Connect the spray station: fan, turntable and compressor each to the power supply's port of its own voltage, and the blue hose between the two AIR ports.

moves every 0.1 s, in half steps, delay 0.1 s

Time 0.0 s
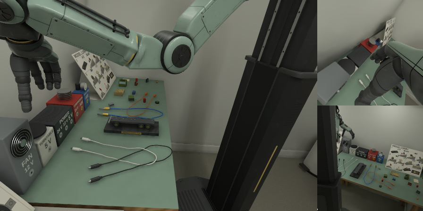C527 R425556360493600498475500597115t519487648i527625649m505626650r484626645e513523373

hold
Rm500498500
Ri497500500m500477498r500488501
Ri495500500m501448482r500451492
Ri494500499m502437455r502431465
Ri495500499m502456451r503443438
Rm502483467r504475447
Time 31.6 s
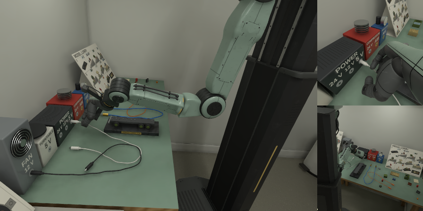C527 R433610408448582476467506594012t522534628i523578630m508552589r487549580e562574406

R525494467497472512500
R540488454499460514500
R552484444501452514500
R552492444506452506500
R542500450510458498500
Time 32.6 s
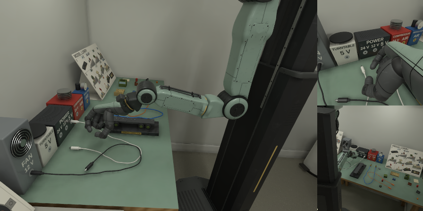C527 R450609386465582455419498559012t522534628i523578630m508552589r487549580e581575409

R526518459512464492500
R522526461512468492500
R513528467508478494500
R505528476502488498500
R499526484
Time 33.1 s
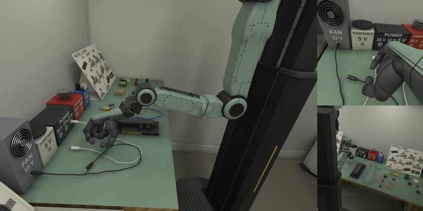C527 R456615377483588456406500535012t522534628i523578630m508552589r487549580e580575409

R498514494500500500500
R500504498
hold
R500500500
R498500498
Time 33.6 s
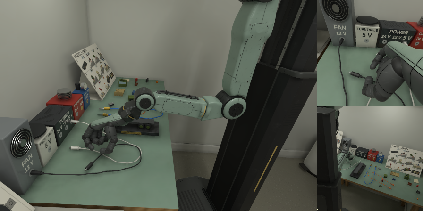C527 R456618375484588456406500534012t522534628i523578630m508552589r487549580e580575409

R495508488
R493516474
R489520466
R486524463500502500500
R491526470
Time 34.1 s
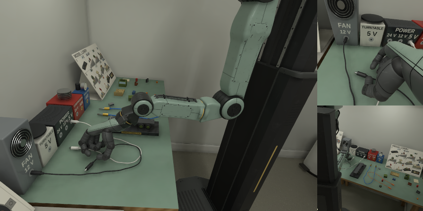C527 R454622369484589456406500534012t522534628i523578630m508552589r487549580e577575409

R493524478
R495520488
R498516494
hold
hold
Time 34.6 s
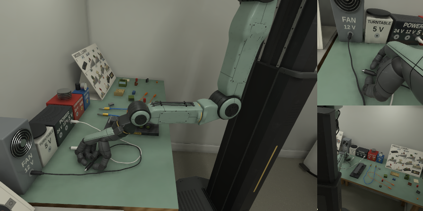C527 R453627365484588456406500534011t522534628i523578630m508552589r487549580e574575408

Rt500501501i500499500
Rt500504501i501495501
hold
R500504500t500504500i501495500
Ri500494500
hold
Rt499502500i500495500
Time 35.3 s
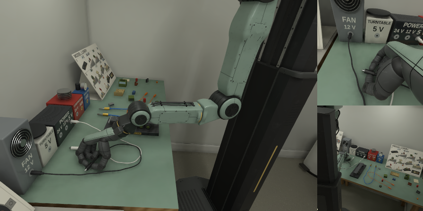C527 R453627365484588456406500534003t523539628i524570631m508552589r487549580e574575408

Rt500503500i501495500
Rt499499500i500499499
Rt500501499i501498498m500500499r500500499
Rt500503498i501496497m500500496r500500496
R502500500t500505498i501494497
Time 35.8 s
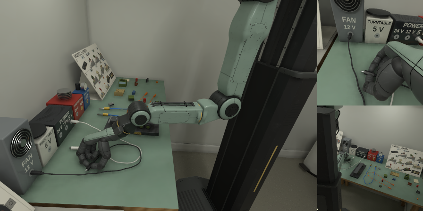C527 R453627365484588456406500534001t523540628i525567630m508552589r487549579e574575408

R500484500t500507497i501493496m500500496r500500496
R500464500t501506498i501495497m500500496r500500497
R500454500t501505499i501496499m500500496r500500497
R500454502t500504499i500497499m500500496r500501497
R496458504498504500500m500500496r500501497
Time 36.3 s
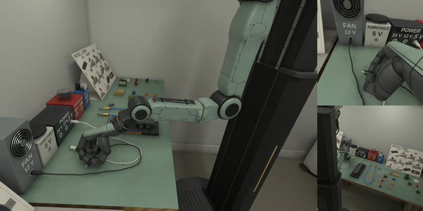C527 R453620365484588456406500535000t523540628i525566630m508552582r487549573e574575408

R494462510496510502500r500501497
R491458526492522506500t501503499m500501498r500501497
R488452539486534509500
R488456541484536509500t501504498i501496498m500501499
R489466534488530508500t501505498i501495498m500501499r500501499
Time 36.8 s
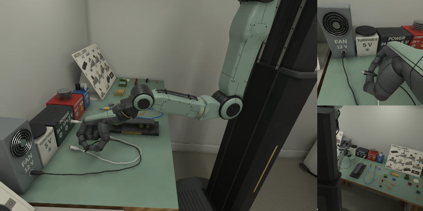C527 R450607371471584454415499552000t522540628i525566630m508553578r487551568e577575409

R491476526492524508500t501506498
R493482522492520506500t501507497i501494497m500500499
R491482530492524506500t501506498m500500499
R488484543490534506500t501503499i501497499
R482498555494544500500t501504498i501496498
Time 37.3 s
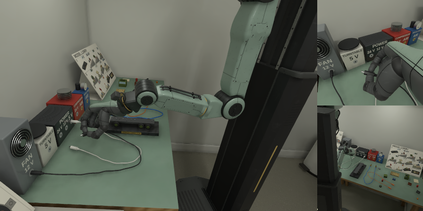C527 R447601380454577456430500572000t522541628i525566631m508554576r487552568e578575409

R479512561500550494500t501505498i501495498
R478522557506548490500t501506498i501494497
R482526549507542488500t501507497
R489522534510532490500t501508497i501493496
R495516524510522492500t501508496i501492495
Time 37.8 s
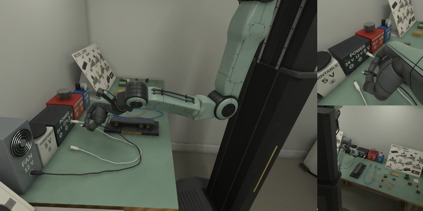C527 R442605395445580476463502593000t523541628i525566631m508554576r487552568e569575406

R497514522510522490500
R495512526510526490500t501506497i500495497
R491514530514532489500t501505498i501496498
R489516532516538489500i501495498
R487516527514532491500t501506497i501494497
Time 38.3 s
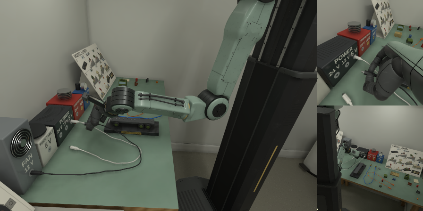C527 R440609404449586500490494599000t523541628i525566631m508554576r487552568e555573401

R485520517510522496500t501507496i501493496
R486522509506512498500t501507497i501494497
R486522503t501504498i501497498
R480524501t501503499
R474526499
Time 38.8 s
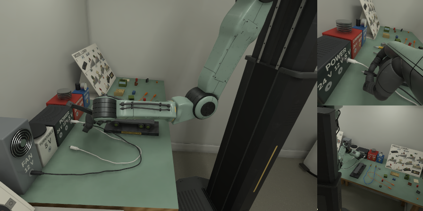C527 R437615408453587513505488599000t523541628i525566631m508554576r487552568e548571398

R472520499i500496498
R474508499t501505498i500495498
R486502501t501506498
Rt501503499i501497499
hold
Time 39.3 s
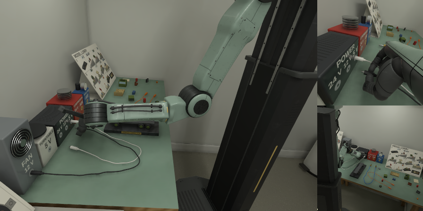C527 R430619408453587513504488599000t523541628i525566631m508554576r487552568e541569397

Rm500500501
R498500500
R492500498500500498500
R484498499500500496500
R480498499500498496500
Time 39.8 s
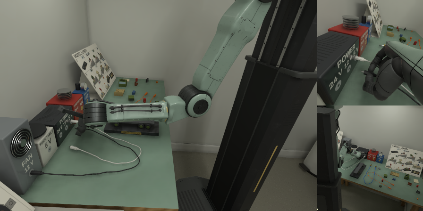C527 R429619408453588513504488599000t523541629i525567631m508554577r487552568e539568396

R478498497
R478500497500496498500
R480498499
R482498499500498498500
R484500499
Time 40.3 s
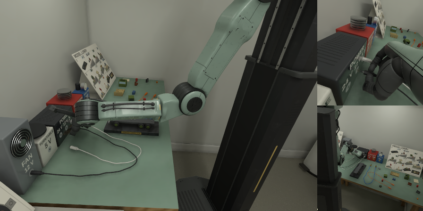C527 R423618407455589512502487599000t523541629i525567631m508554577r487552568e534566395

R486500499
R488500499
R490500500
R492498500t501504498i500496498
Rt501505498i500495498
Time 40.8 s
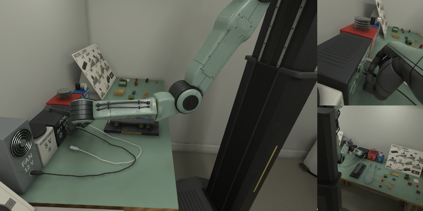C527 R421619407456589512501487599000t523541628i525567631m508554577r487552568e531565395

R494500498t501506498i501494497m500500499
Rt501506497
Rt502507497i502493496
Rt502510495i502490494
R492498498t503516492i503484491m500500501r500500501
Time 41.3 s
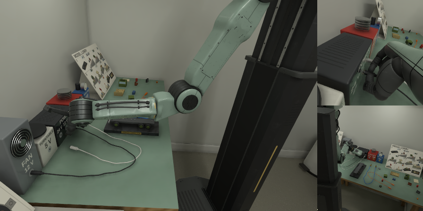C527 R420619407456589512501487599000t523541628i525566631m508554576r487552568e531565395

R490496496t503519489i503481488
R488496497t503521489i504480488r499500500
R484496497m500500499
R482496497i504480487r500500499
R482498497
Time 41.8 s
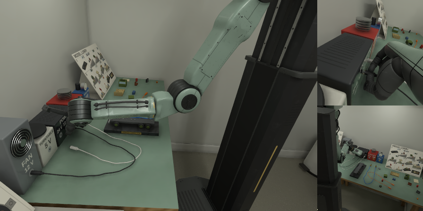C527 R419618407456589512501487599000t522542628i525567631m508554577r486552568e530564394

R482498497
R482496497
hold
hold
R488496499
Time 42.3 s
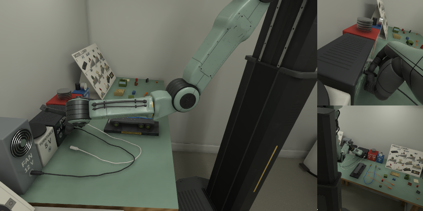C527 R418618407456589512502487599000t521542628i524567632m508554576r486552568e528563394

R494496498
R500496498
R504498498
R504498498
hold
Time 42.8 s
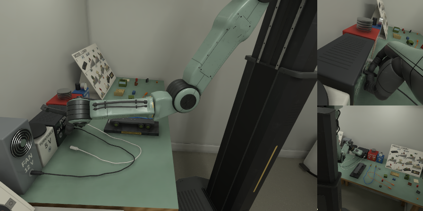C527 R418618407455589512501487599000t522542628i525567632m508554576r486552568e530564394

hold
Rt501510495i502489494
R500498498t499500500i500499500
Rt500499500i500501500
R498498498
Rt500499499i500501499
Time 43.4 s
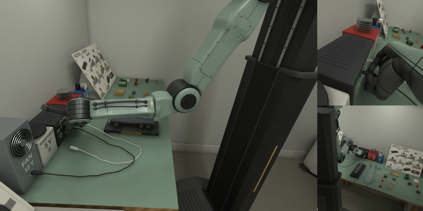C527 R418618407456589512501487599001t522541629i524569632m508554576r486552568e529564394

R502498500t500498500
R514482499t500495500i499505499m500500501r500500501
R526466499t501492501i499510499m500499506r500498505
R528462501m500498509r500497508
R526466501t500497500m500498509r500497508
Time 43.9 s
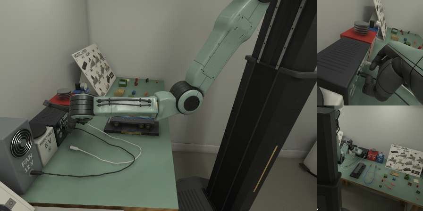C527 R422613407455589512501488599011t522535629i523576631m508553580r486550571e532565395

R524472499500496494500t500501500i500501500m499500507r500499506
R522478495499490488500r500500504
R520480491499480480500i500499500m500501502
R517484487499472472500m500500501
R511490484497466470500m500500501
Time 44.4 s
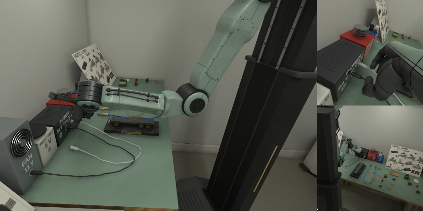C527 R429606404468594505485489598012t522535629i523578631m508552589r486548579e538568397

R507494484497464472500
R505494486499468478500
R503494488499472482500
R505496486497466478500
R505496482497456476500
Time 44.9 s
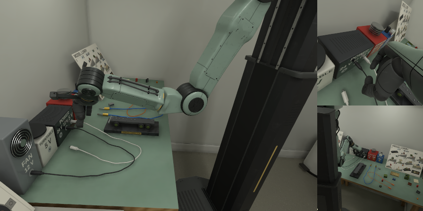C527 R432605400490599497453498588011t522535629i523578631m508552589r486548579e537568398

R507498480499444474500
R507498478499436474500
R507498478501430476500
R507500480501426480500
R505500480501424484500
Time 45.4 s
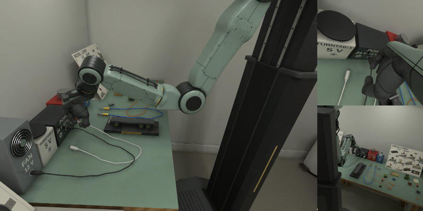C527 R435604395513599499415512551011t522535629i523578631m508552589r486548579e536568400

R503500482501424488500
R499498486502424496500
R497498488502424500500
R495502488504426504500
R492504490504428510500
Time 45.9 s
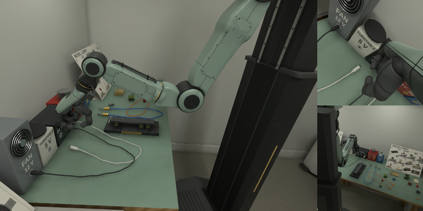C527 R435604391515598514403518482011t522535629i523578631m508552589r486548579e536568403

R488506493505430514500
R486510493505432518500
R482514495507436524500
R480520495507440528500
R478522497507448528500
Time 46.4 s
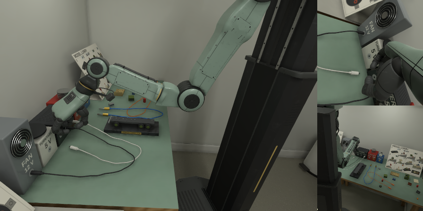C527 R429607389486596522432507427011t522535629i523578631m508552589r486548579e538568406

R480524499507456528500
R482524501507464526500
R486528501507474520500
R490530500505484512500
R496538500r500501502
